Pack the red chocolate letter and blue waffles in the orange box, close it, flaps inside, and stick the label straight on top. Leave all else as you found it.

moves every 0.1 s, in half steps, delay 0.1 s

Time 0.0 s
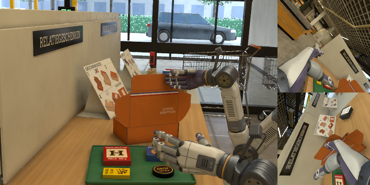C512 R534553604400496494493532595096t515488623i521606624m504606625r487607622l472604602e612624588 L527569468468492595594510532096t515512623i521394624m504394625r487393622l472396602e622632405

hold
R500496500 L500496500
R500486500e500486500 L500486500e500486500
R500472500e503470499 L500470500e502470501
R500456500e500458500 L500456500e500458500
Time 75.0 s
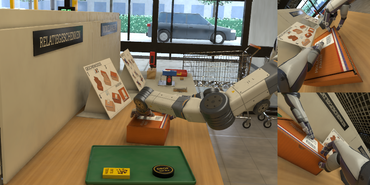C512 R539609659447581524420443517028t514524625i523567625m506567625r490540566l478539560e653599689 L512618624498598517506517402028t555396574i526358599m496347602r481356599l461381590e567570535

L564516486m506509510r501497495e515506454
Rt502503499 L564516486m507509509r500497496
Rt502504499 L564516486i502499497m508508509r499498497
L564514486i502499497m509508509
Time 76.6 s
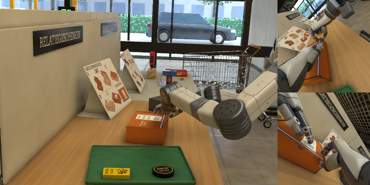C512 R540606659447581524420443517026t517527624i523568625m506568625r490540566l478539560e653598690 L536610615499599514505514401029t555396574i527357597m505347602r483357600l460379588e573571513

R521424550t499494500i500505500m500505500e503472549 L475458414
R510430566t499493500i500506500m500506500e501466557 L475466410r499498497
R505432571e502462560 L474466409r499497496
R505434571t500491500i500508500m500508500e503458558 L474468412r499497497
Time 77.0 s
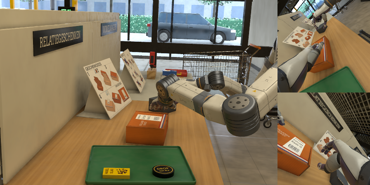C512 R545590670447581524420443517042t515519624i524576625m506576625r490540566l478539560e654593699 L530601597499599514505514401029t555396574i527357597m505347602r483357600l460379588e576564501

R507436567t500493500e505458555 L475468414r500497496
R504460543e505472534 L486480445r500497496
R500484516i500502500 Lr500501500
hold
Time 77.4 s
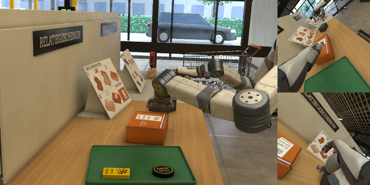C512 R546580680447581524420443516056t515511624i524582625m506582625r490540566l478539560e655585710 L527595583499599515505515401029t555396574i527357597m505347602r482353596l460379588e580558492

hold
hold
hold
L500500500
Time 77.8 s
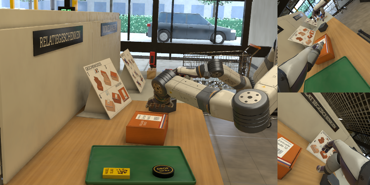C512 R546579681447581524420443517057t515511624i524583625m506582625r490540566l478539560e655585710 L527595583499599514505514401029t555396574i527357597m505347602r482355597l460379588e580558492

hold
hold
hold
hold
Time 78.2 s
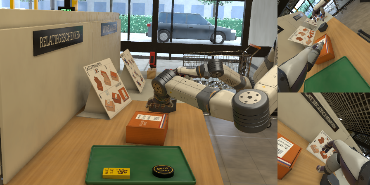C512 R546580681447581524420443517057t515511624i524583625m506582625r490540566l478539560e655585710 L526596583499599514505514401029t555396574i527357597m505347602r482355597l460379588e579558492

hold
hold
hold
hold
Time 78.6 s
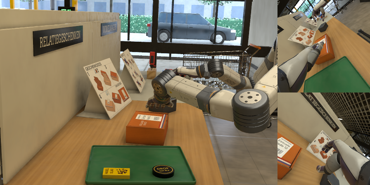C512 R546579680447581524420443517057t515511624i524583625m506582625r490540566l478539560e655585710 L527595583499599514505514401029t555396574i527357597m505347602r482355597l460379588e579558492

done
